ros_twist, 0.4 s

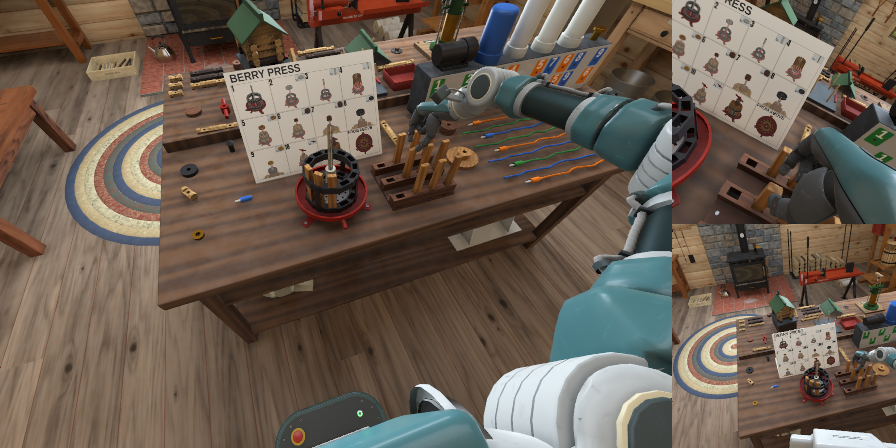R 634 -397 158, -1 24 -97, 100 5 0, 13, tips 15 27 124, 15 67 125, 7 43 74, -10 41 66, -21 39 59. Base. Camera 123 -27 631, 55 -17 -82, -29 -96 0

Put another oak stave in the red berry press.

twist: {linear: {x: -0.001, y: -0.002, z: -0.055}, angular: {x: -0.01, y: 0.03, z: 0.00}}
gripper: {position: 0.006}
thumb: {thumb_x: 0.000, thumb_y: 0.010, thumb_z: 0.000}
index: {index_x: 0.000, index_y: -0.014, index_z: 0.000}
middle: {middle_x: 0.000, middle_y: 0.000, middle_z: 0.000}
ring: {ring_x: 0.000, ring_y: 0.000, ring_z: 0.000}
little: {little_x: 0.000, little_y: 0.000, little_z: 0.000}
cmd_vel: {linear: {x: 0.000, y: 0.000}, angular: {z: 0.000}}
